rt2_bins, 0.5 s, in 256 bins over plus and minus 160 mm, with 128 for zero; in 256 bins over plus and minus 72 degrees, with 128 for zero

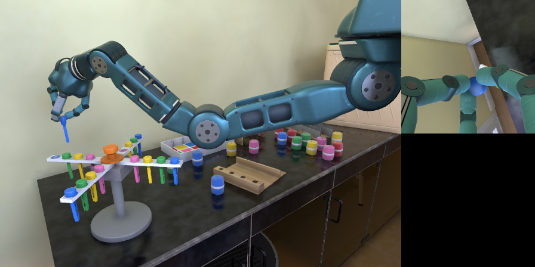R 669 436 320, 58 22 -78, -73 -28 -62, 12, tips 0 -7 147, 16 9 152, -15 9 152. Base. Camera -79 630 475, 69 -65 -32, -69 -72 -4

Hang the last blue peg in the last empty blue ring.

0 126 158 126 129 128 132 255 128 128 128 128 128 128 128 128 128 128 128 128
